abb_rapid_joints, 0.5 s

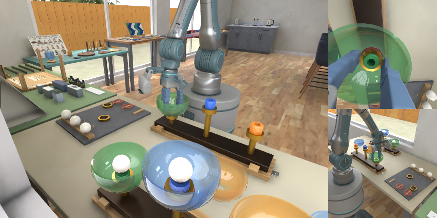R joints -26 11 135 -3 30 115, 373 158 118, 6 1 -100, 100 6 6, 54. Torso joints 119. Base. Camera 737 805 484, -43 -79 -44, -88 47 1
MoveAbsJ [-25.7,11.4,134.8,-2.7,30.3,114.7], vmax, fine, tool0;
g_MoveTo 54.1;
Set_torso [119.3];
Set_base [0.0,0.0,0.0];

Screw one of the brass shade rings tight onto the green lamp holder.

MoveAbsJ [-25.0,10.7,135.8,-6.7,31.1,156.2], vmax, fine, tool0;
g_MoveTo 45.4;
